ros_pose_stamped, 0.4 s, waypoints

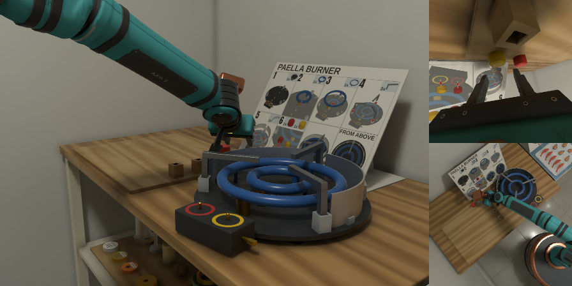R 824 428 62, 51 61 -60, -77 64 0, 54. Camera 349 -535 327, 37 89 -25, 92 -39 0
pose: {position: {x: 0.8237, y: 0.4278, z: 0.0616}, orientation: {x: -0.378, y: 0.811, z: 0.189, w: 0.405}}
gripper: {position: 0.0538}

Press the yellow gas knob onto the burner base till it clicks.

pose: {position: {x: 0.8214, y: 0.4269, z: 0.0287}, orientation: {x: -0.378, y: 0.811, z: 0.189, w: 0.406}}
